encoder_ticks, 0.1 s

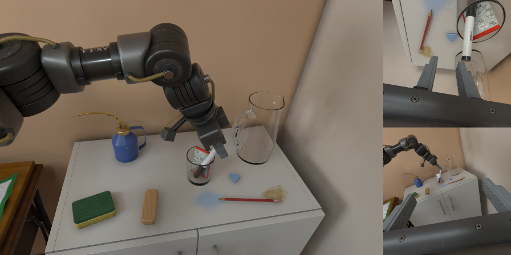R joints 69 42 -40 144 -44 -15 -68, 412 -35 333, 30 95 -7, 95 -31 -5, 110. L joints -36 106 40 85 -67 4 98, 524 655 163, 45 9 -89, 0 100 10, 32. Torso joints 602. Camera 353 228 572, 17 77 -61, 98 -19 4
2828,2527,1598,3684,1546,1880,1273,110,1639,3257,2499,3020,1283,2096,3158,32,602

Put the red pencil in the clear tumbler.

2830,2526,1597,3684,1545,1879,1274,110,1532,3311,2490,2984,1369,2172,3145,28,601
